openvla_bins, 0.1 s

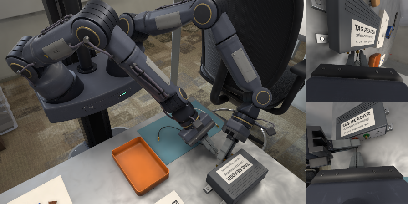R 202 161 750, 62 75 23, -75 65 -12, 1. L 227 179 727, -49 87 4, -57 -28 -77, 14. Base. Camera 662, -2 -75 -66

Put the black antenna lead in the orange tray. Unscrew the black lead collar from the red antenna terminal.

128 128 128 128 128 128 0 127 128 128 151 149 104 33 128 128 128
